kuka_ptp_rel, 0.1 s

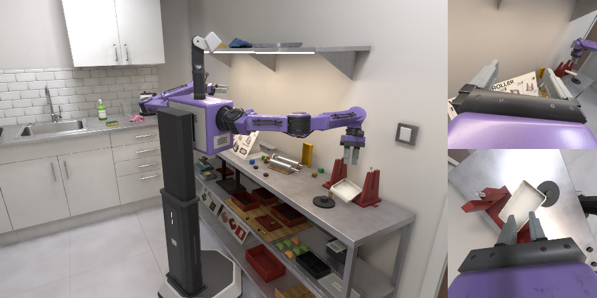R joints 123 80 53 73 42 125 74, 413 -640 186, -25 -13 -96, -78 62 12, 28. L joints 114 104 84 131 -27 -34 139, 462 250 435, 65 -76 -7, -76 -64 -7, 94. Torso joints 819. Base. Camera -835 -1153 691, 63 70 -33, 74 -68 -2

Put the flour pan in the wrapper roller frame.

R: PTP_REL {A1 -3.16, A2 -1.38, A3 0.76, A4 -3.75, A5 4.79, A6 -0.46, A7 4.33}
